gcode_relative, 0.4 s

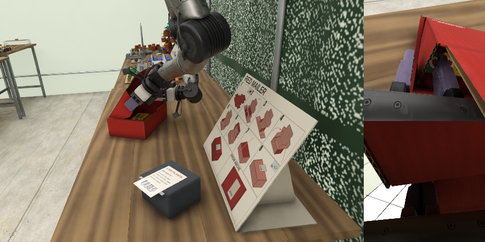R 56 -200 923, 94 -35 -5, 35 94 3, 2. L 131 6 943, 71 -22 -67, -28 -96 3, 30. Base. Camera -61 984 1277, 1 -92 -39, -100 1 -4

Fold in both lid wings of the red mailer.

T1 G91 G1 X0.0 Y0.0 Z0.0 A0.0 B0.0 C0.0 S0.0
T2 G91 G1 X-33.0 Y10.0 Z31.0
